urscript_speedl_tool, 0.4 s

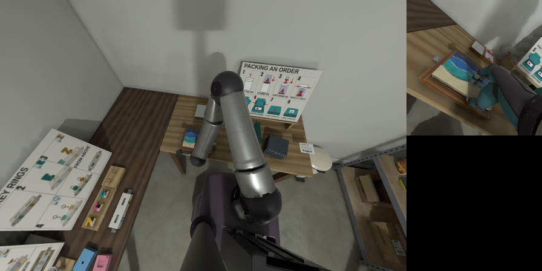R -27 793 356, -1 98 19, 12 -19 98, 33, tips 14 22 124, 23 69 125, 6 70 125, -10 43 56, -22 42 50. Base. Camera 1632, 0 88 47, 100 0 0

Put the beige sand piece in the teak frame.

speedl(in_tool([0.001, -0.003, 0.008, 0.00, 0.00, 0.00]), a=5)
rq_move(208)
set_thumb([-0.001, -0.020, 0.005])
set_index([0.001, 0.012, 0.002])
set_middle([0.001, 0.011, 0.002])
set_ring([0.000, 0.000, 0.000])
set_little([0.000, 0.000, 0.000])
set_base([0.000, 0.000, 0.000])
